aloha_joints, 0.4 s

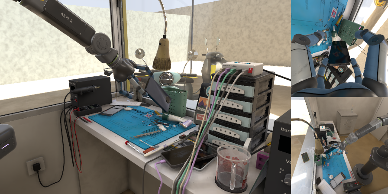R joints -17 26 21 102 -15 9 30, 554 389 178, 53 47 -71, 76 11 64, 105, tips 0 -60 147, 61 0 146, 1 60 146, -61 -1 146. Camera 641 -450 361, -8 96 -26, 100 7 -3
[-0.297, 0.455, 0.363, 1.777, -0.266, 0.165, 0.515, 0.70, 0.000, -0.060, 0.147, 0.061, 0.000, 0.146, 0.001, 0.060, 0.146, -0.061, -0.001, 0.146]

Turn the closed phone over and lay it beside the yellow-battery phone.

[0.092, 0.637, 0.681, 1.677, -0.573, 0.214, -0.159, 0.59, 0.000, -0.060, 0.147, 0.061, 0.000, 0.147, -0.006, 0.051, 0.147, -0.050, 0.008, 0.146]
